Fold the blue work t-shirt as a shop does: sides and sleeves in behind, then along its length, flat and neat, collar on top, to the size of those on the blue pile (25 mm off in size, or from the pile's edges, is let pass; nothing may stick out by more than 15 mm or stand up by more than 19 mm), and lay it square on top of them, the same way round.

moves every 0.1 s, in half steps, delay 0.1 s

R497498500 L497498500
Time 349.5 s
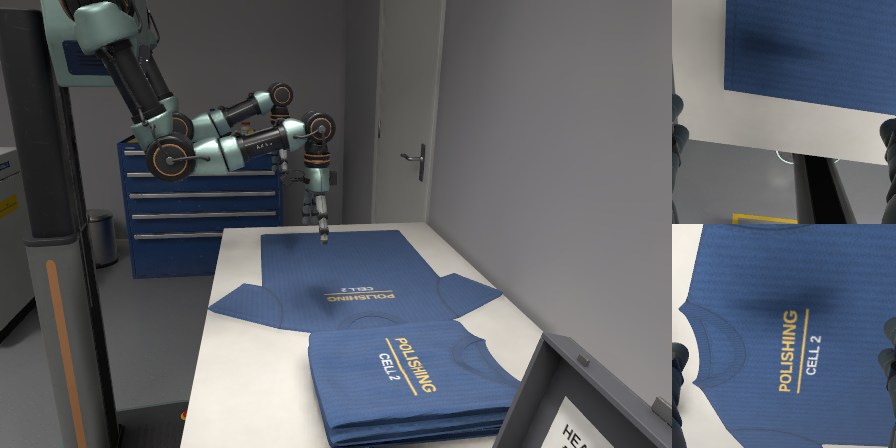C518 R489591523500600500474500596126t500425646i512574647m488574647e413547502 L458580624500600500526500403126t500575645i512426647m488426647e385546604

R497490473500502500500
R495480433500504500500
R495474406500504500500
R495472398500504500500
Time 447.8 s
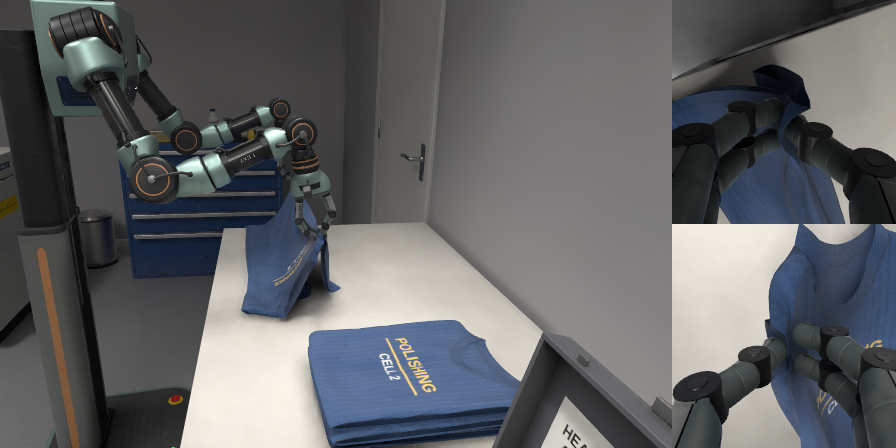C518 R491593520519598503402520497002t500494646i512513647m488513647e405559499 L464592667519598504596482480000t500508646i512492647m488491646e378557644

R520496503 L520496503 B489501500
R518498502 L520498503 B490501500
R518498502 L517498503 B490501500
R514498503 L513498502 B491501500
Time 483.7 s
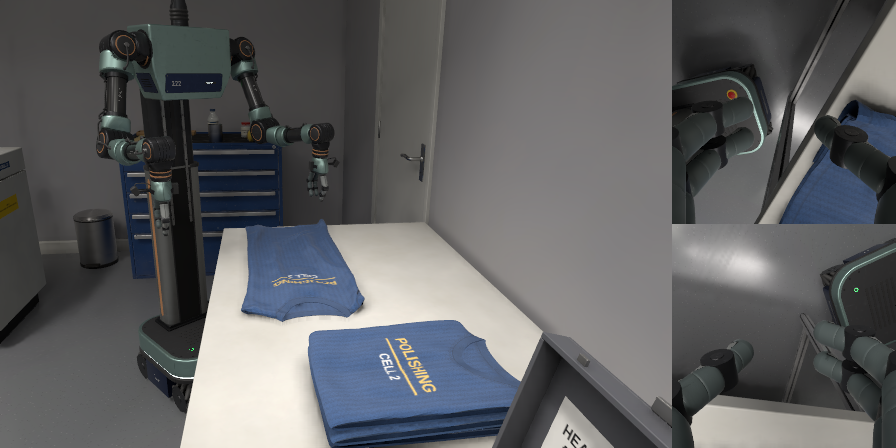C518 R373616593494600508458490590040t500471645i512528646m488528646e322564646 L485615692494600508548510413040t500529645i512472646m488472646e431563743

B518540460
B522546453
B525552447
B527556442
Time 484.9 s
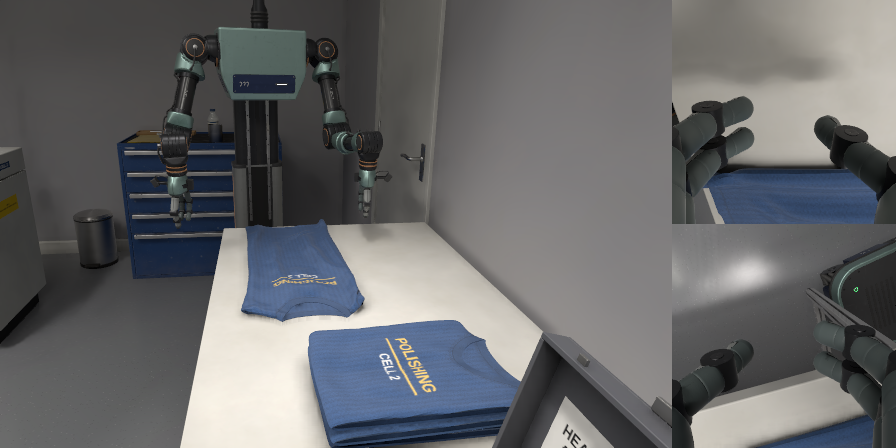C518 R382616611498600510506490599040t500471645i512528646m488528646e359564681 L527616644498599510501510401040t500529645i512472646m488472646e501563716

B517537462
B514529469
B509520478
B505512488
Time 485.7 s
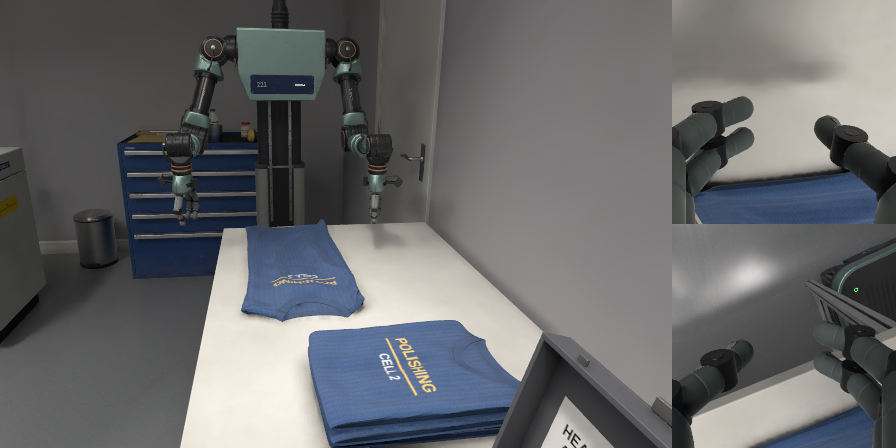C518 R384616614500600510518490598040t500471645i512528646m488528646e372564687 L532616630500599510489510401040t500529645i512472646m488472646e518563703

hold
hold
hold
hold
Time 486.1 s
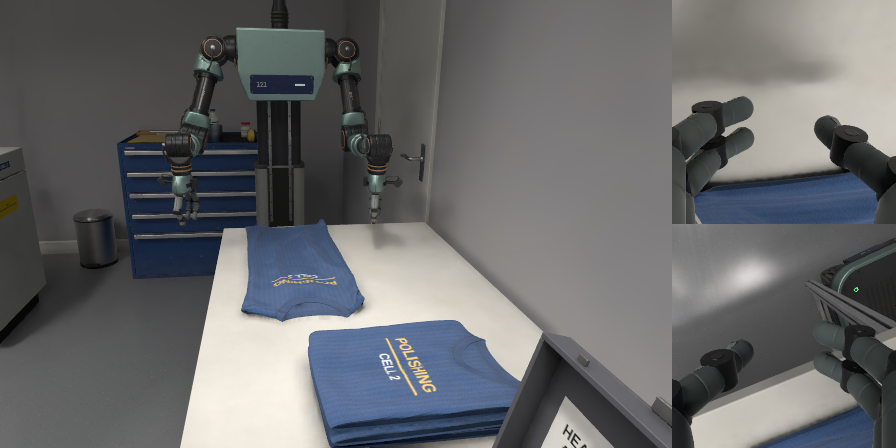C518 R384616614499600510518490598040t500471645i512528646m488528646e372564687 L533616630499599510489510401040t500529645i512472646m488472646e518563703

hold
hold
R507496499500514500500t500493500i500508500m500507500 L496496498499514501500t500507500i500493500m500493500
R513494496501528501500t500491500i500509500m500509500 L493494496499530501500t500509500i500491500m500491500
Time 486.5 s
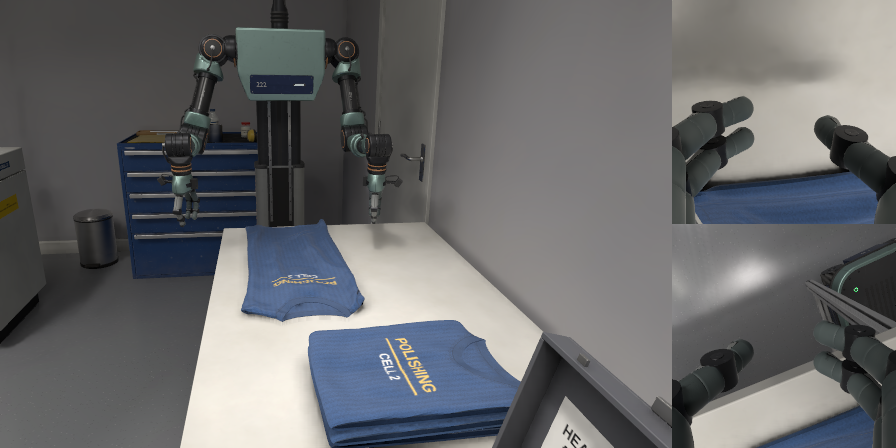C518 R384616614500600510520490598040t500470645i512528646m488528646e373564687 L532616630500599510487510401041t500529645i512472646m488472646e518563703

R514492495501534501500 L492494491499534501500
R516494493501534501500 L490492493499534501500
R519494494501532501500 L488492493499534501500
R520490495500532503500 L488492493499534501500
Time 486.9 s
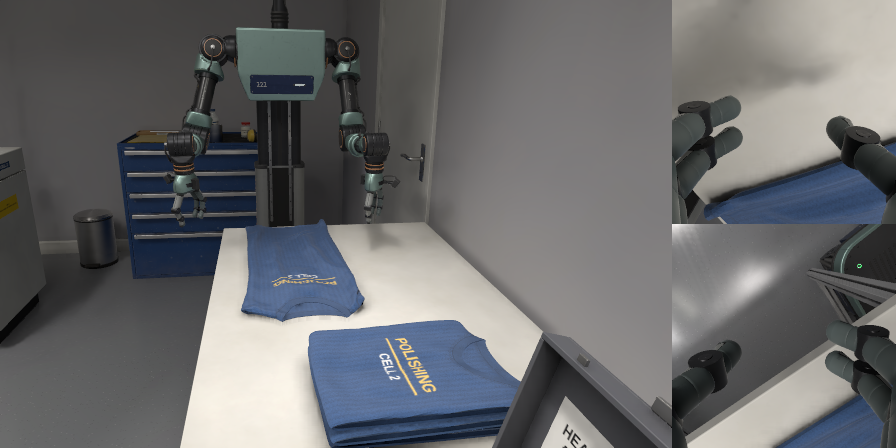C518 R388615612501599511543489590057t500462645i512536646m488536646e375563685 L530615628501600509463509408057t500538645i512463646m488464646e516563701

R519490494500534503500 L488492490497534503500
R523490492501534501500 L488490490497534503500
R524490491501534501500 L488490490499534501500
R523490492500532500500 L486490488499534501500
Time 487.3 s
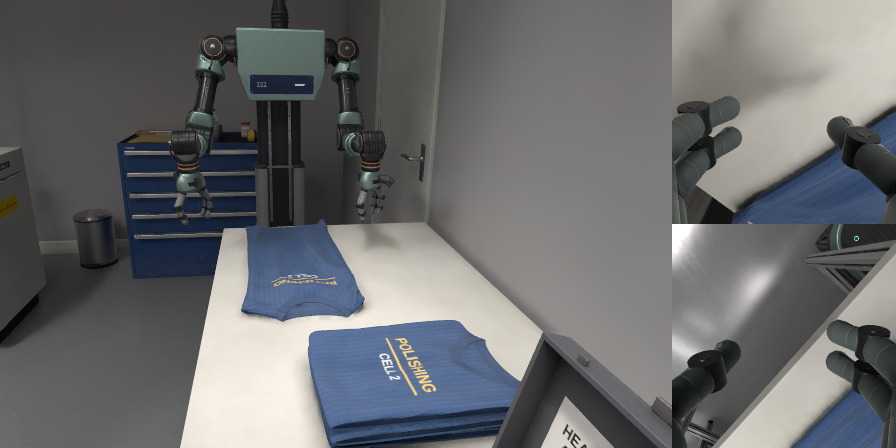C518 R393613611502599511565490576057t500462645i512536646m488537646e379563683 L528613626501600507440507420058t500538645i512463646m488463646e513562700

R524490491500532500500 L483490488499534501500
R526490490501534501500 L483488488497534503500
R526488490500534503500 L483488488497534503500
R527488491500532503500 L484490485499534501500
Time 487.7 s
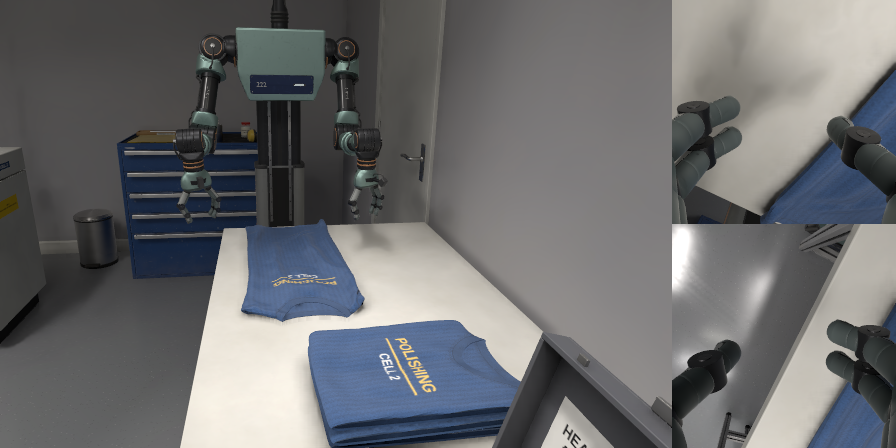C518 R398611608504599511582490557057t500462645i512536646m488537646e383563680 L524611622502600505421505439058t500538645i512463646m488463646e511562698

R527488491501532501500 L484490485499534501500
R529488490501534501500 L484488485499534501500
R529490490501534501500 L482488487497534503500
R530488488500532500500 L482488487497534503500
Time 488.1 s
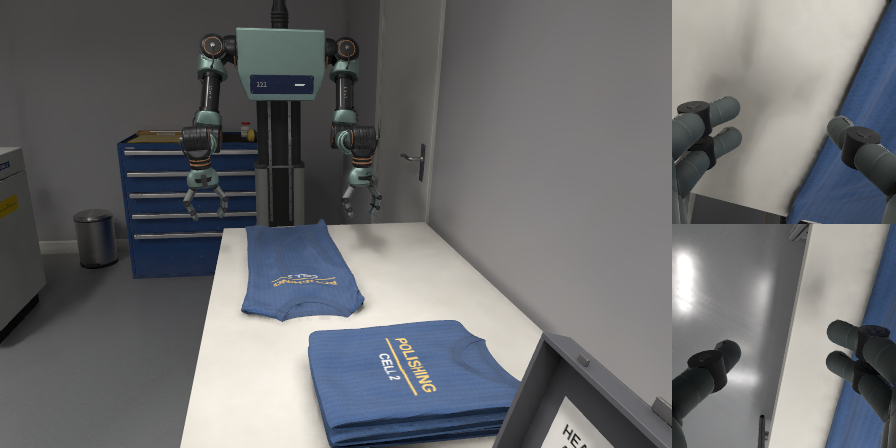C518 R404609605505599511594491534057t500462645i512536646m488537646e388562678 L520609619502600504408503461058t500538645i512463646m488463646e508560695

R530488488500532500500 L484488485499534501500
R529488490501534501500 L482488484499534501500
R530488488500534503500 L481488485496532501500
R530488488500532503500 L481488485497532503500
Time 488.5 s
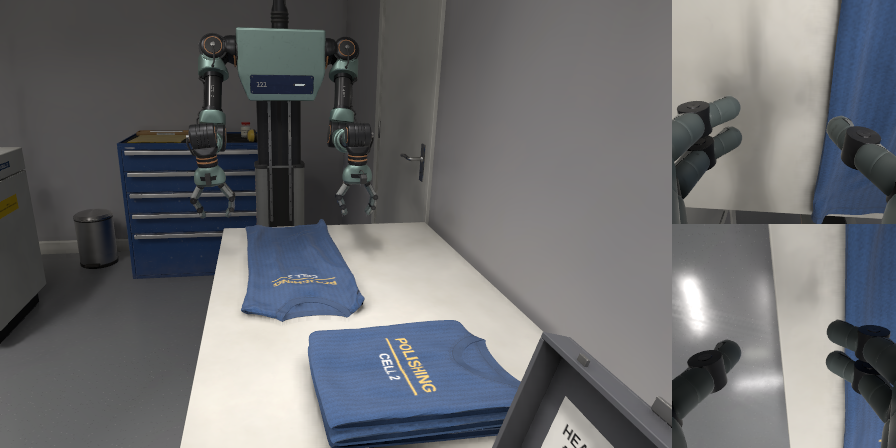C518 R411606602507599510600493506057t500462645i512536646m488537646e394560674 L516607614501600502401501489058t500538645i512463646m488463646e504559692

R530488491501532501500 L481488485499534501500
R529486490500532500500 L484488485499534501500
R530488488500534500500 L484486485499534501500
R530488488501532501500 L482486487499534501500
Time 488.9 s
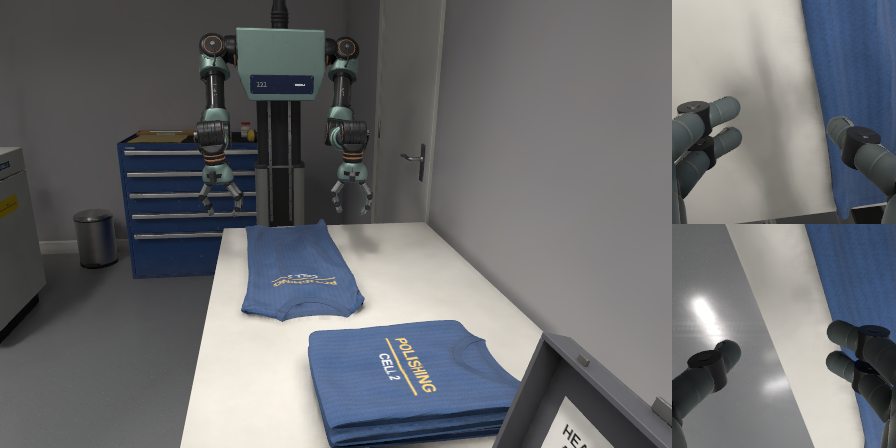C518 R418604599508599508598493481057t500462645i512536646m488537646e399558672 L512604611500600501401500515058t500538645i512463646m488463646e502557689

R530486488501532501500 L481488485497534503500
R530488491501534501500 L482488484497534503500
R529488490500534503500 L484488485499534501500
R529488490499534501500 L482488487499534501500
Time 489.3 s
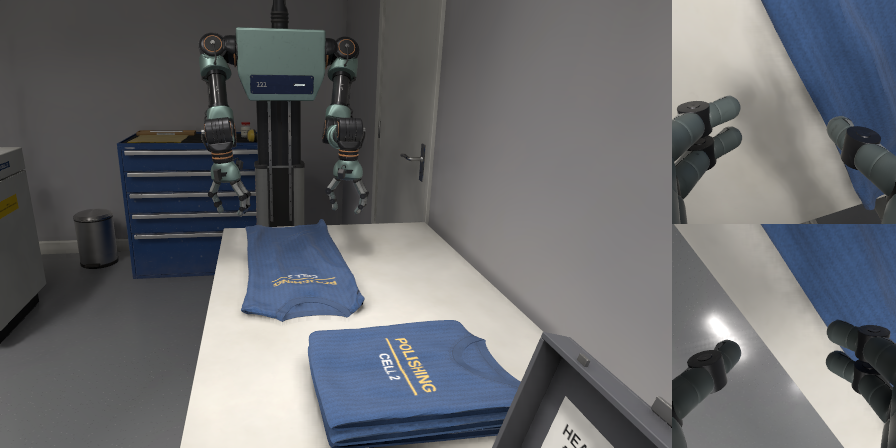C518 R424602597509599508591495460057t500462645i512536646m488537646e402557670 L509602607499600499407499537058t500538645i512463646m488463646e501555687

R529488490500534500500 L482488487497534503500
R527488491501532501500 L482488487497534503500
R527488491501532501500 L485488487499534501500
R526490490501532501500 L485490487499534501500
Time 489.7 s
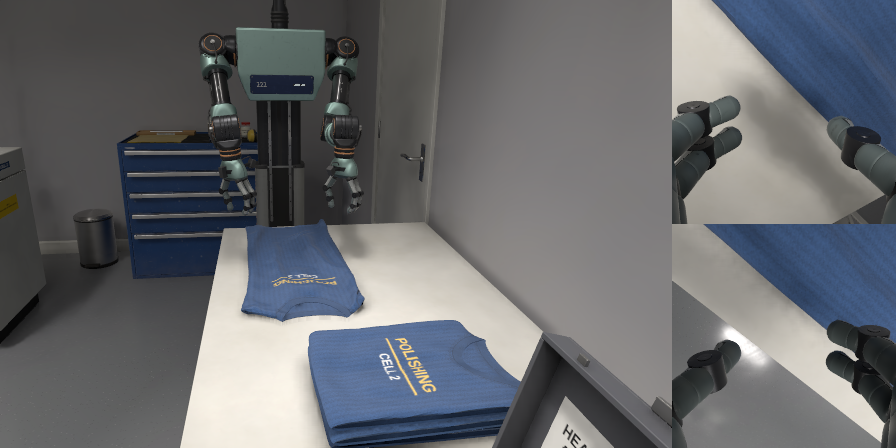C518 R430600594509599506579497438057t500462645i512536646m488537646e407554668 L505600604497600499420498560058t500538645i512463646m488463646e499553684

R524490491499532501500 L483490488499534501500
R524490494500534503500 L483490488497534503500
R521490494501534501500 L488490490497532503500
R523488492500534500500 L488490490499534501500
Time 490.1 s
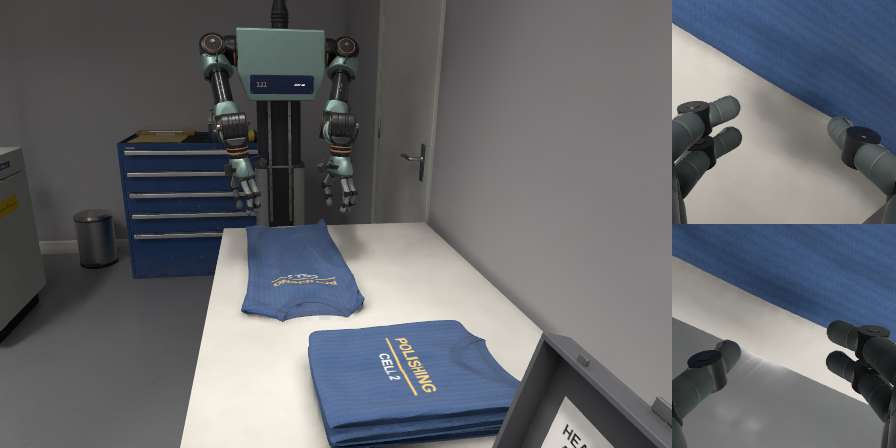C518 R436598591509600504560498420057t500462645i512536646m488537646e411552666 L501598601495600498438498579058t500538645i512463646m488463646e498550681

R521490494500532500500 L488490490499534501500
R519492494501532501500 L488490493499534501500
R519492494501532501500 L489492494497534503500
R517492495501534501500 L490492493497534503500
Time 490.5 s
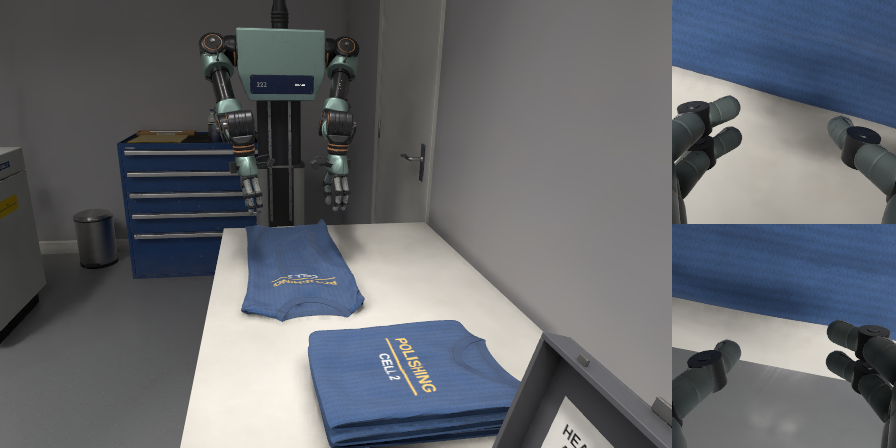C518 R440597589509600503539499408057t500462645i512536646m488537646e414550665 L499597598494600499461499592058t500538645i512463646m488463646e497548678

R516492496500534503500 L492492494499534501500
R513492496499530501500 L492492494499532501500
R507494499500518500500 L494494497499520501500
hold
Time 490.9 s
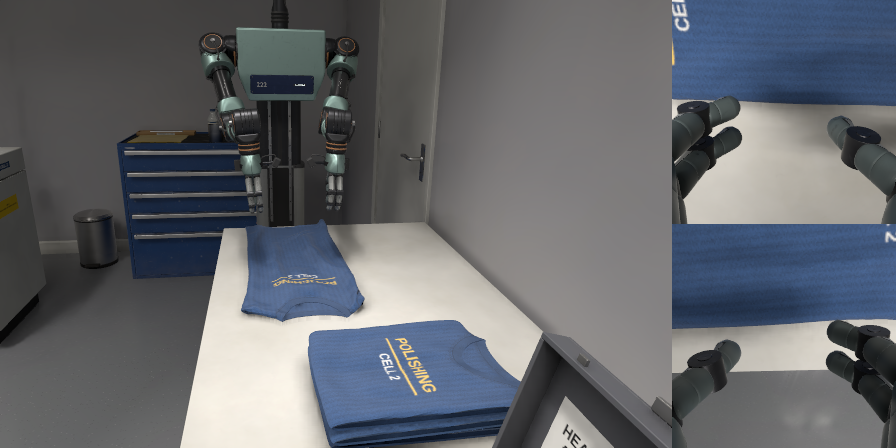C518 R443596588508600501517500401057t500462645i512536646m488537646e416548664 L497596596492600499484500599058t500538645i512463646m488463646e497546676

R500498503
hold
R500500503 L500500503
R500506503e500506497 L500506503e503506497
R500520503e500520497 L500520503e503520497
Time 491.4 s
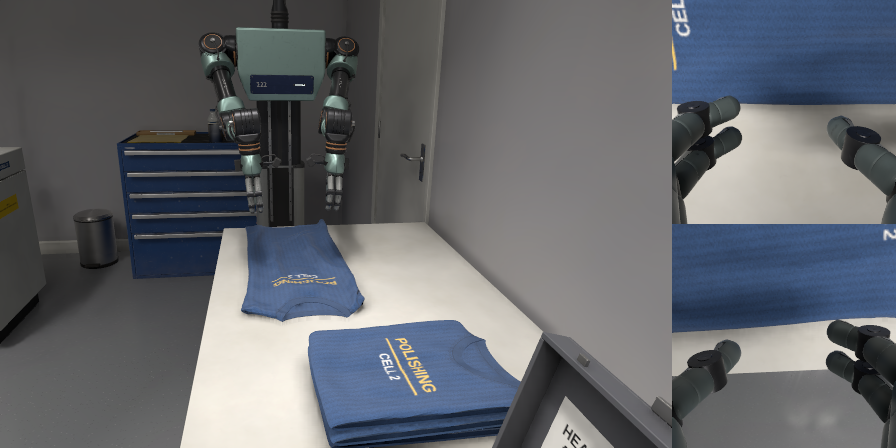C518 R443596588508600501516500401057t500462645i512536646m488537646e416548663 L497596596492600499485500599058t500538645i512463646m488463646e498546676

R500534503e500534497 L500534503e503534497
R500546503e500540497 L500546503e503540497
R500550503e499540499 L501550501e503540497
R500548503e497540497 L500548503e503540497
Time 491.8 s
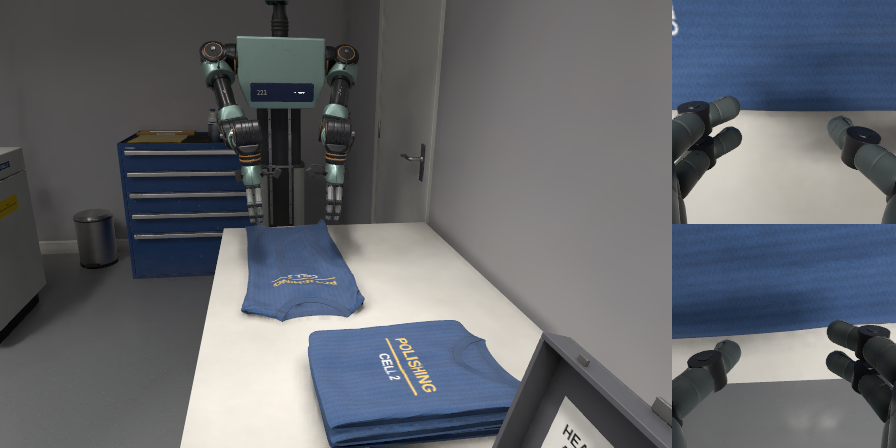C518 R443605588508600502516500401057t500462645i512536646m488537646e416555663 L497605596492600499485500599058t500538645i512463646m488463646e498553676

R499544501e499540496 L500544503e503540497
R499538501e499540496 L500538503e502540496
R500538503e500540497 L500538503e502540496
R500538503e500540497 L500538503e502540496
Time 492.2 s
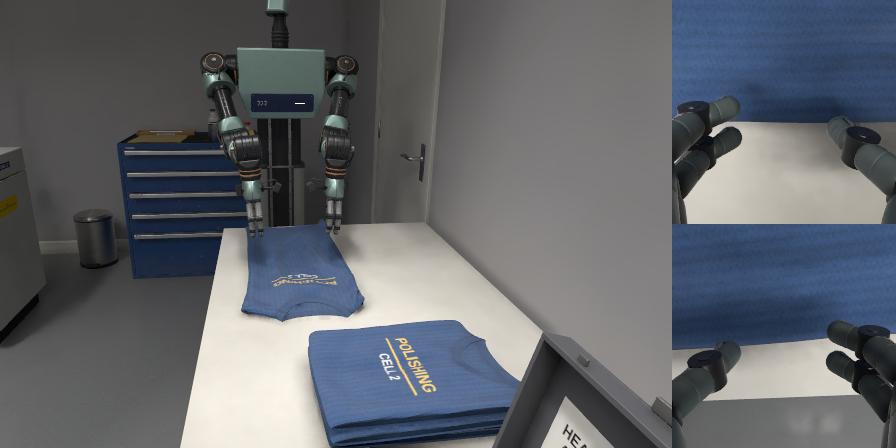C518 R443615588508600502516500401057t500462645i512536646m488537646e416564663 L497615596492600499485500599058t500538645i512463646m488463646e498562676

R500538503e500540497 L500538503e502538496
R499532501e500538497 L499532501e502538496
R500518503e502528496 L499518501e500528494
R500504503
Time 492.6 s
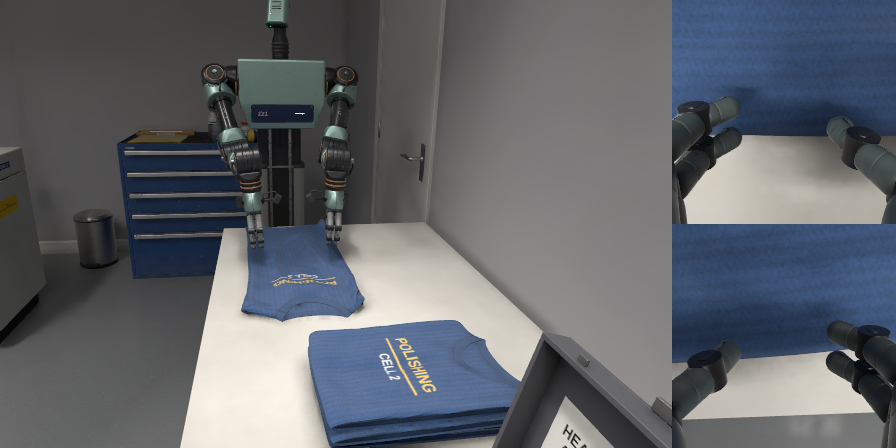C518 R443623588508600502516500401057t500462645i512536646m488537646e416574664 L497623596492600499485500599058t500538645i512463646m488463646e498572676

L500498503
hold
hold
hold
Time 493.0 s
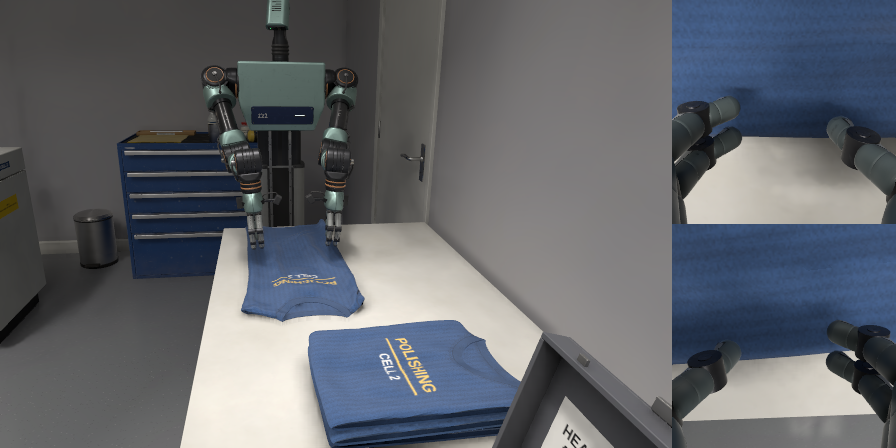C518 R443623588508600501516500401057t500462645i512536646m488537646e416575663 L497623596492600499485500599058t500538645i512463646m488463646e497573676

R499514501499502501500t500498500i500503500m500502500 L500514503499500499500t500502500i500498500m500498500
R500528503 L500528506
R500532503499500501500 L500530508499500499500
R500528503 L501528507497500497500
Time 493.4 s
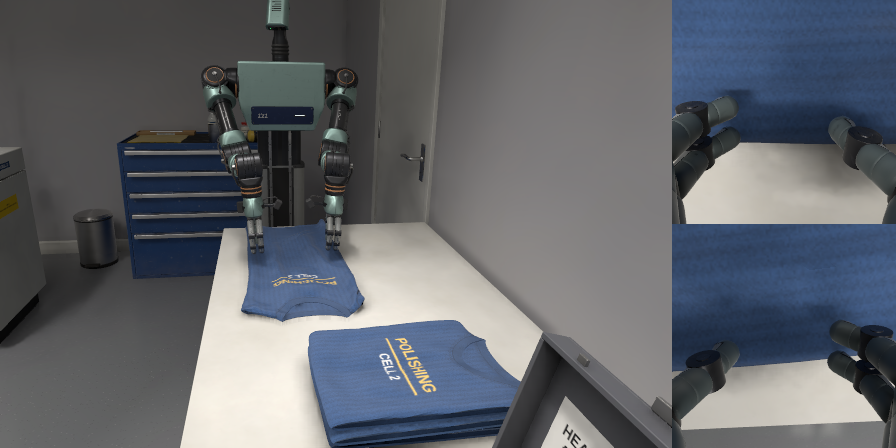C518 R443627588507600501515500401061t500460645i512538646m488538646e416576664 L497627597493600499485500599060t500539645i512462646m488462646e497574677

R500524503496500501500 L500526506
R500522503 L498522504499500499500
R500518503 L500516503499500499500
R500516503 L500516503
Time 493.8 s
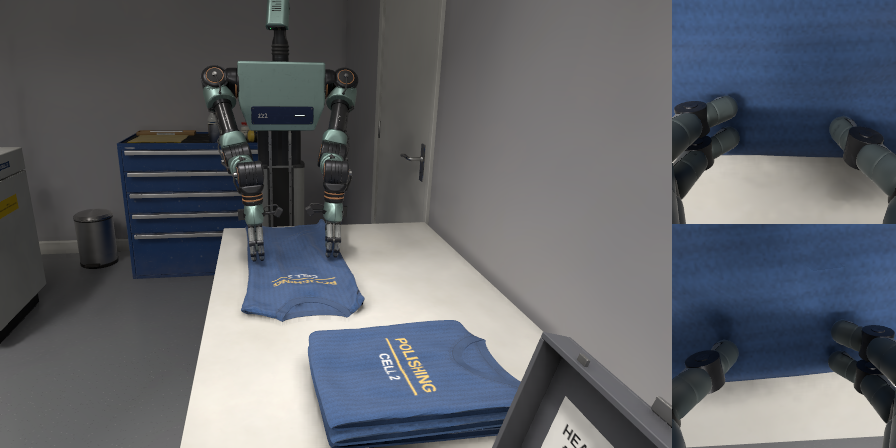C518 R443633588507600499515498401061t500460645i512539646m488538646e416577665 L497633597494600497485502599061t500540645i512462646m488462646e497576679

R500514503 L500514503
R499512501 L500512503
R499510501 L500510503
R500506503 L500508503
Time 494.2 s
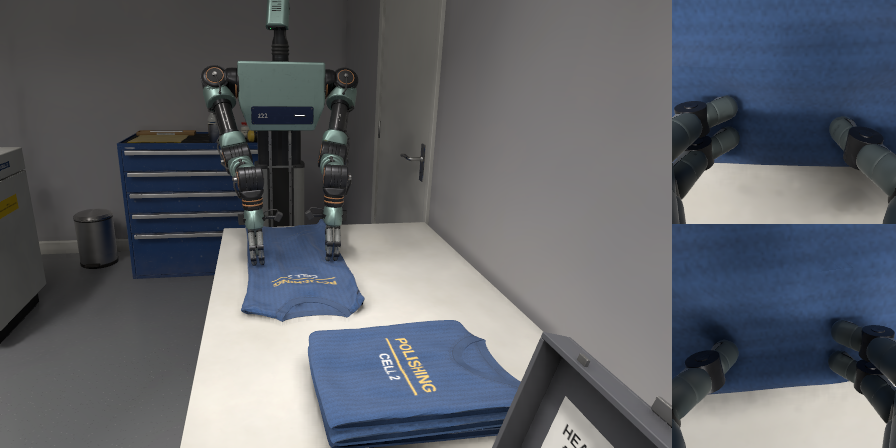C518 R443636588507600499515498401061t500460645i512539646m488538646e416577665 L497636597494600497485502599061t500540645i512461646m488462646e497576679

R500504503499500501500m500501501 L501504501
Lt500501501m500499501
Rm500502501
hold
hold
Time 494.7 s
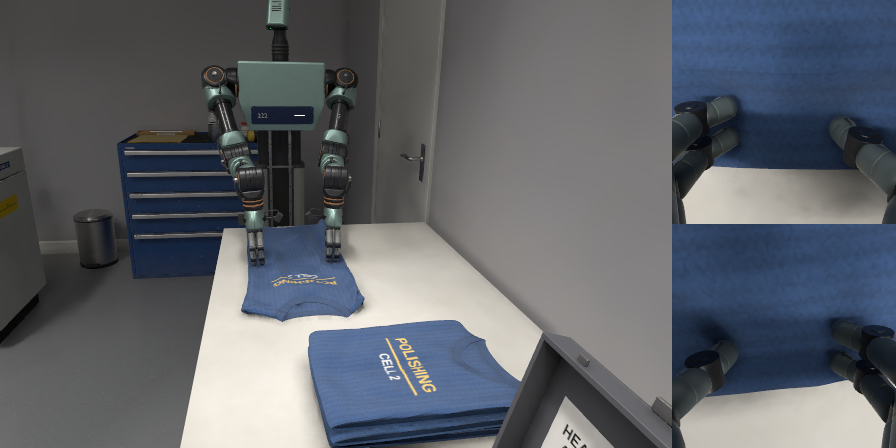C518 R443636588506600498515497401062t500460645i512539646m488539647e416577665 L497636597494600497485502599061t500540646i512461646m488462647e497576679

hold
Rt500505500i500495500m500495500 Lt500495500i500505500m500505500
R499504501501500499500 L501504501
Rt500505500m500495500 Lt500495500i500505500m500505500
Rt500505500i500495500m500495500 Lt500495500i500505500m500505500
R500504503t500505500i500495500m500495500 Lt500495500i500505500m500505500
Rt500505500m500495500 Lt500495500i500505500m500505500
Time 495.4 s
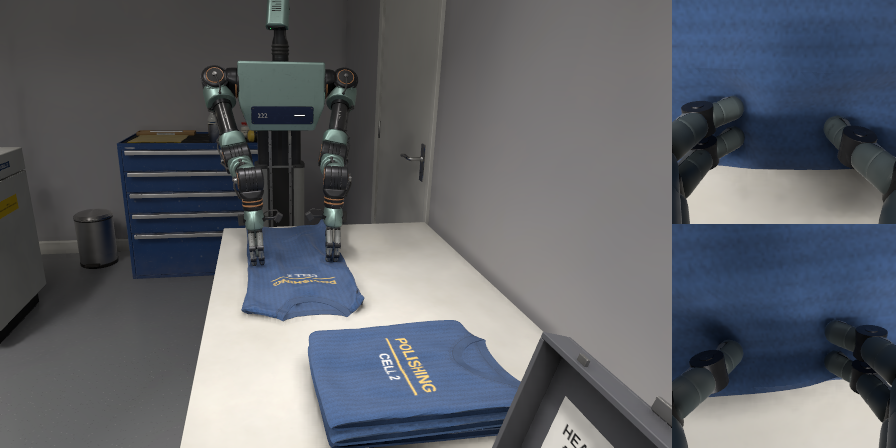C518 R443636588507600499515498401054t500464645i512534646m488535647e416577665 L497636597494600497485502599052t500536646i512466646m488465647e498576678

Rt500505500i500495500m500495500 Lt500495500i500505500m500505500
Rt500505500m500495500 Lt500495500i500505500m500505500
Rt500505500i500495500m500495500 Lt500495500i500505500m500505500
Rt500505500i500496500m500495500 Lt500494500i500505500m500505500
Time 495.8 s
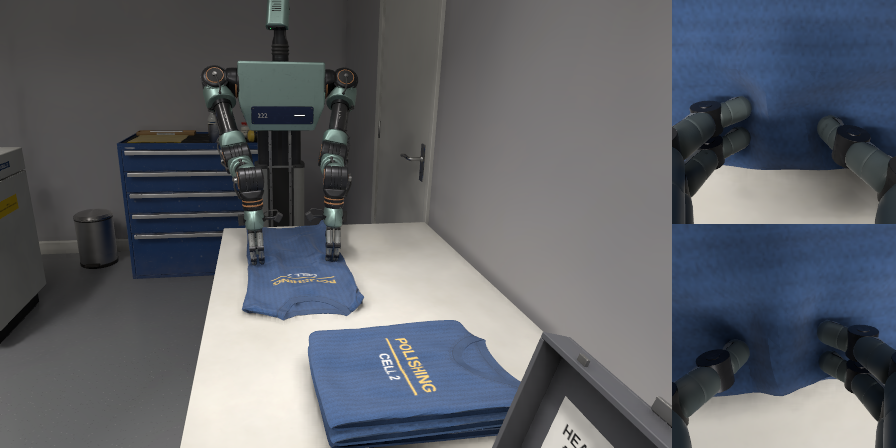C518 R443636588507600499515498401045t500468645i512529646m488531647e416577665 L497636597494600497485502599043t500531646i512471647m488470647e498576678

Rt500505500i500496500m500495500 Lt500494500i500505500m500505500
Rt500505500i500496500m500495500 Lt500494500i500505500m500505500
Rt500505500i500496500m500495500 Lt500494500i500505500m500505500
Rt500505500i500496500m500495500 Lt500494500i500505500m500505500
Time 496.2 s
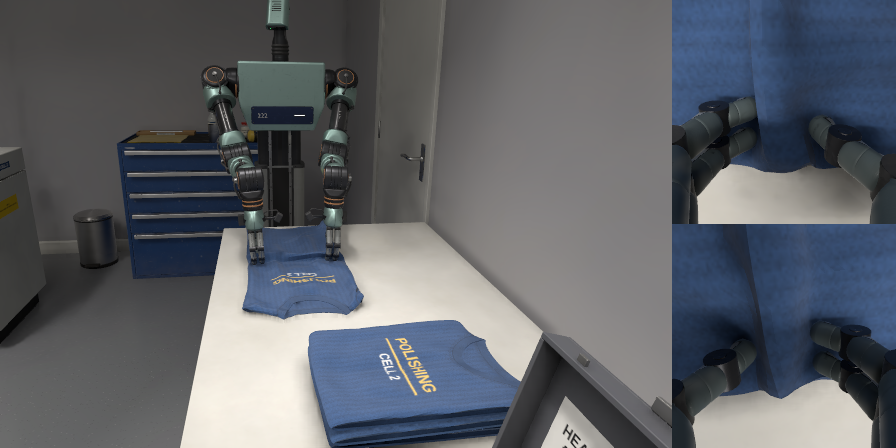C518 R443636588507600499515498401035t500473645i512525646m488527647e416577665 L497636597494600497485502599032t500525646i512476647m488475647e498576678

Rt500505500i500496500m500495500 Lt500494500i500505500m500505500
Rt500505500i500496500m500495500 Lt500494500i500505500m500505500
Rt500505500i500496500m500495500 Lt500494500i500506500m500505500
Rt500505500i500496500m500495500 Lt500494500i500506500m500505500
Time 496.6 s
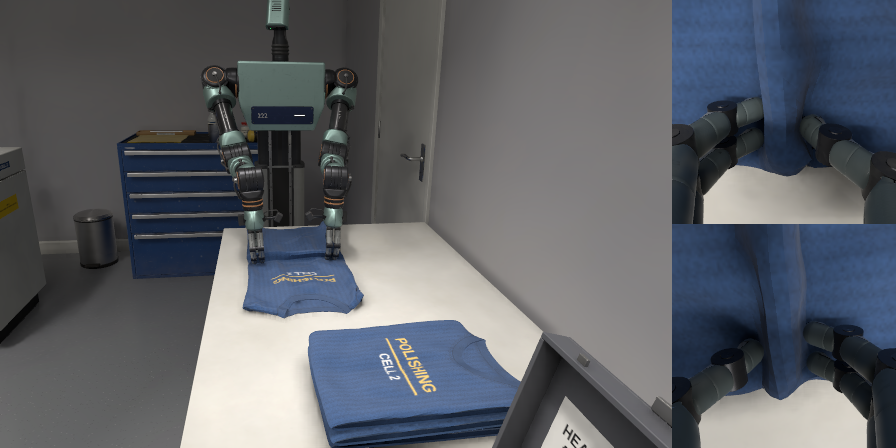C518 R443636588507600499515498401026t500478645i512520646m488523647e416577665 L497636597494600497485502599021t500519646i512481647m488480647e498576678

Rt500505500i500496500m500495500 Lt500494500i500506500m500505500
Rt500505500i500496500m500495500 Lt500494499i500506499m500505500
Rt500505500i500495500m500494500 Lt500494499i500507499m500505500
Rt500506500i500495500m500494500 Lt500494499m500505500
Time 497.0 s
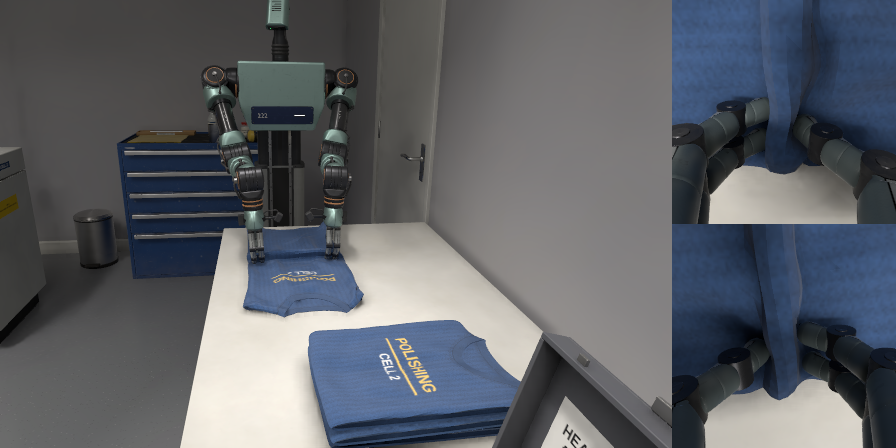C518 R443636588507600499515498401019t500482646i512516647m488519647e416577665 L497636597494600497485502599011t500513646i512486647m488484647e498576679

Rt500506500i500495500m500493500 Lt500499500i500506500m500505500
Rt500506499i500495500m500493499 Li500506500m500506500
Rt500507499i500495500m500497499 Li500507499
Rt500507499i500494500 Li500508499m500507499
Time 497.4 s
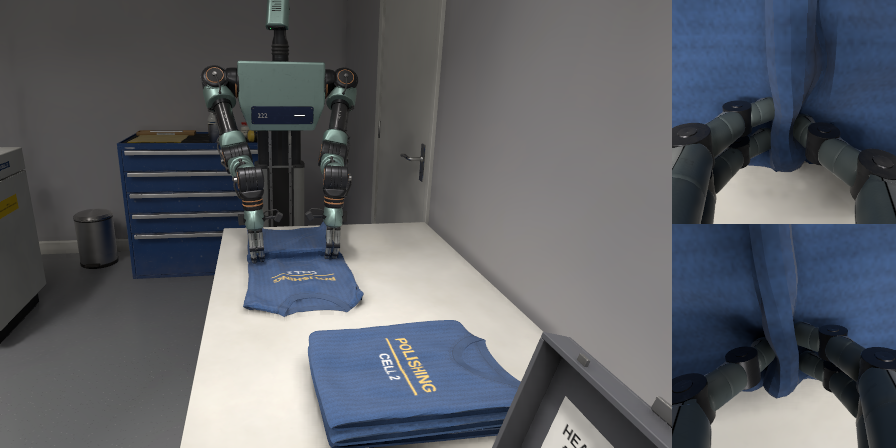C518 R443636588507600498515497401010t500487646i512512647m488516648e416577665 L497636597494600497485502599007t500513646i512489648m488488647e498575678

Rt500501499i500494499 Li500503499m500507499
Ri500493499 Lt500497499i500504498m500502499
Ri500492498 Lt500487495i500510495m500509496
Ri500492499 Lt500477489i500519491m500516492
Rt500505499i500495498m500496499 Lt500470482i500525487m500523488
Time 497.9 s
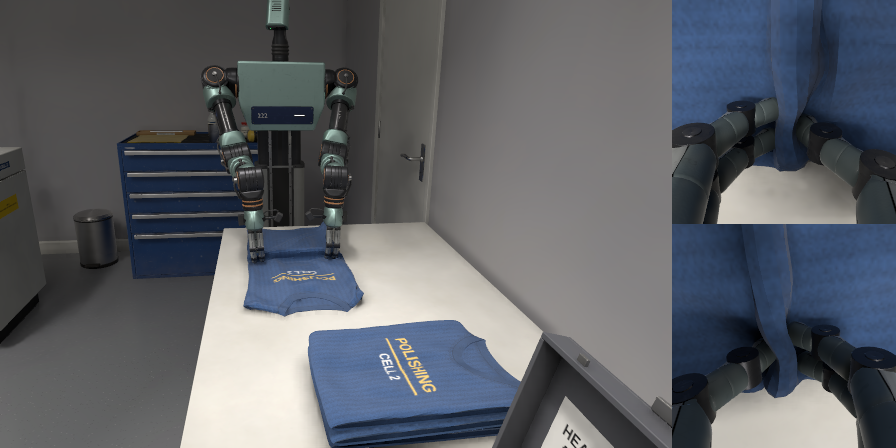C518 R443636588507600498515497401008t500487646i512508648m488515647e416577665 L497636597494600497485502599005t500513646i512491647m488490647e498576678

R498502504t500516493i500487493m500488495 L498502504
R498496504t500525486i500479488m500481491 L498494504t500472483
R498488504t500528484i500476487m500480491 L500486503
R500482503 L500480503500500503500
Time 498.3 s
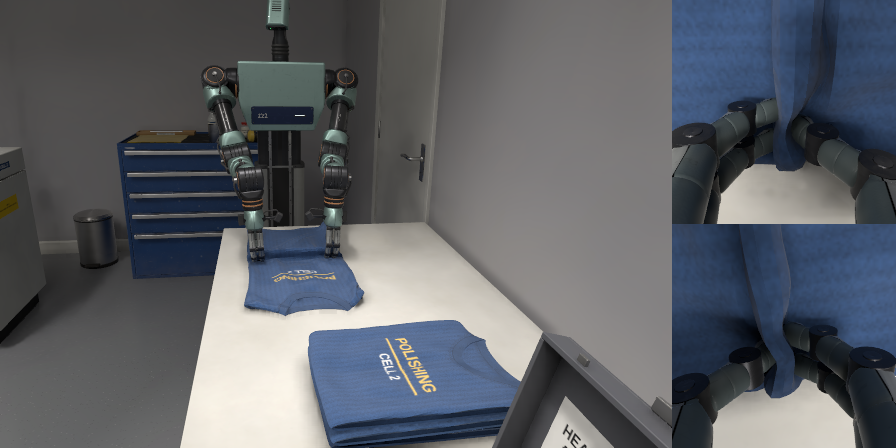C518 R443636588507600499515498401002t500489645i512507647m488510645e416577665 L497636597494600497485502599002t500511645i512492647m488491646e497576679

R500478503500500497500 L500478503
R500474503 L500476503
R499476501500500497500 L500474503500500503500
R500474500 L500474500
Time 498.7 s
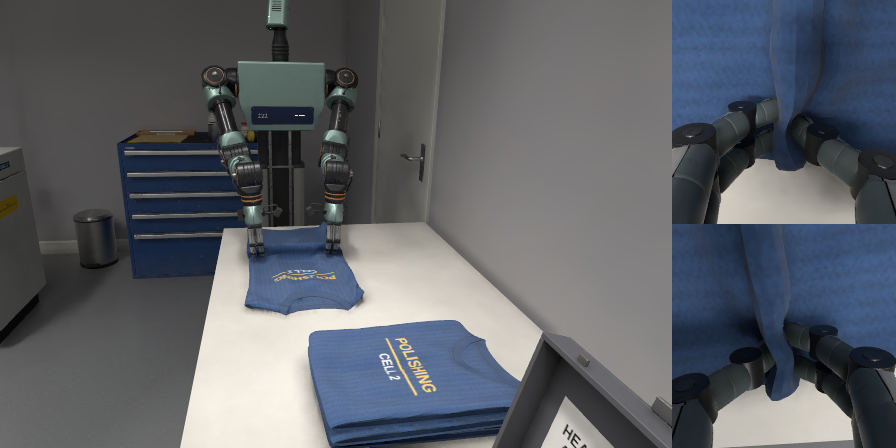C518 R443632588508600499515498401001t500490645i512507647m488509645e416577665 L497632597493600497485502599002t500511645i512492647m488491646e497576679

R499474501501500499500 L500474500500500503500
R500472500500500497500 L500472500
R500478500500500497500 L501476501500500503500
R499488501
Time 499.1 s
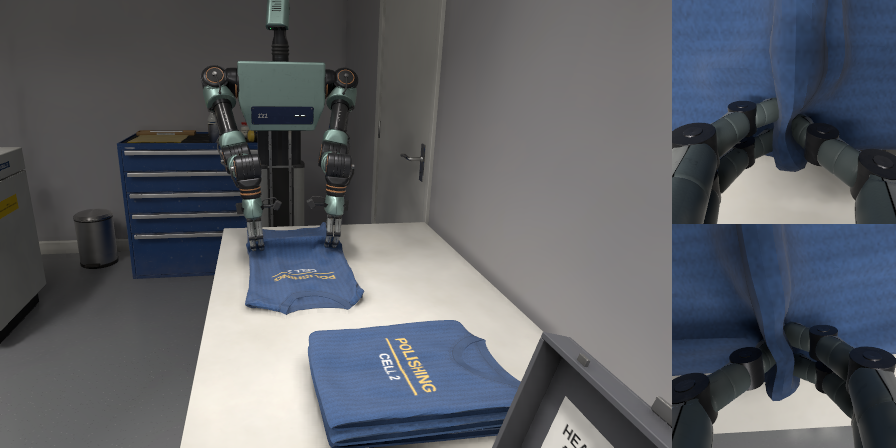C518 R443626588510600499515498401001t500490645i512507647m488509645e416577665 L497626597491600497484502599002t500511645i512492647m488491646e498575678

hold
hold
R500498503
hold
R500494503 L500494503
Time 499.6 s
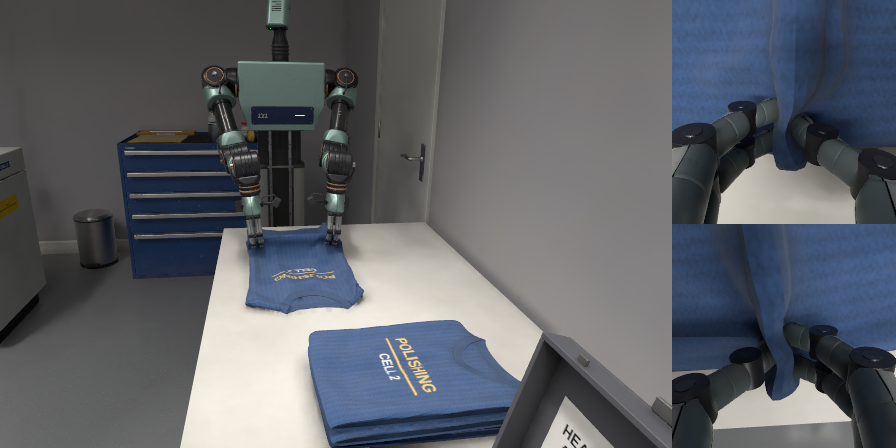C518 R443625588510599499515498401001t500490645i512507647m488509645e415576664 L497625597490599497484502599002t500511645i512492647m488491646e498575678

R500484503e499482496 L500484503e500484497
R500472503e499468496 L499472501e500470497
R500462503e499458496 L499462501e502458496
R500454503e500456494 L500454503e502456496
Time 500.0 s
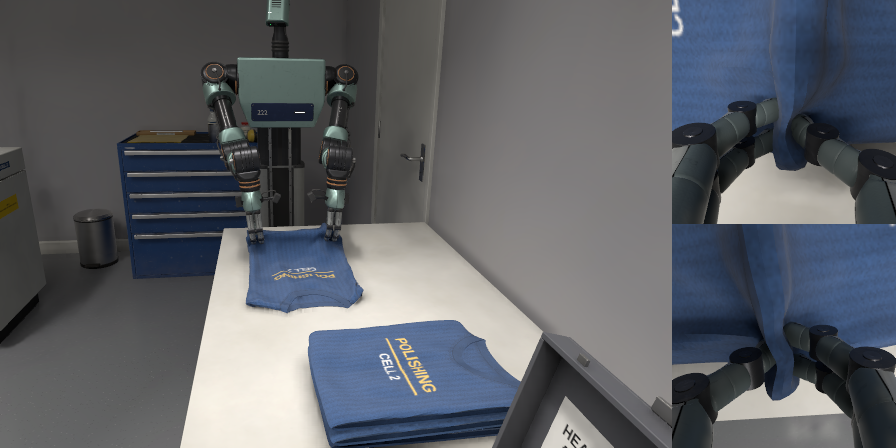C518 R443621588510599500515498401001t500490645i512507647m488509645e416573664 L497621597490599497484502599002t500511645i512492647m488491646e498572678

R500444503e500454494 L500444503e502456496
R500450503e500456494 L500450503e502456496
R499456501e499454496 L500456503e502456496
R499460501e499454496 L500460503e502456496
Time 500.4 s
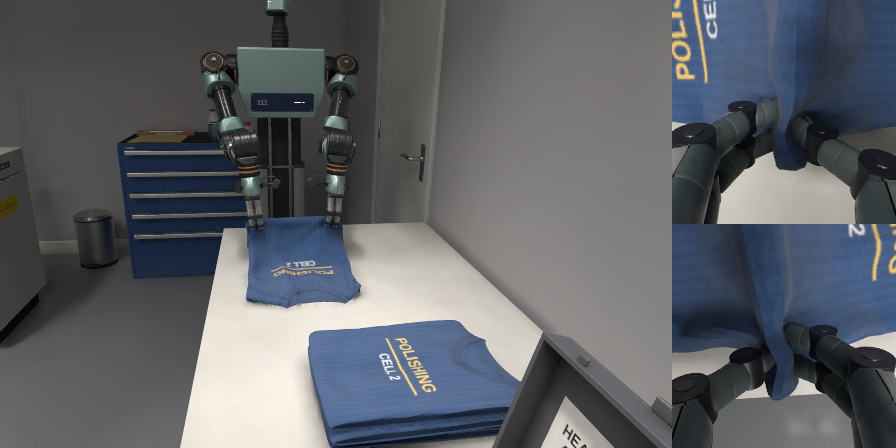C518 R443609588510599500515498401001t500490645i512507647m488509645e416562664 L497609597490599497484502599002t500511645i512492647m488491646e498561678

R499458501e499454496 L500458503e502456496
R500456503e500454494 L500456503e502456496
R500454503e500456494 L500454503e502456496
R500456503e500456494 L500458503e502456496
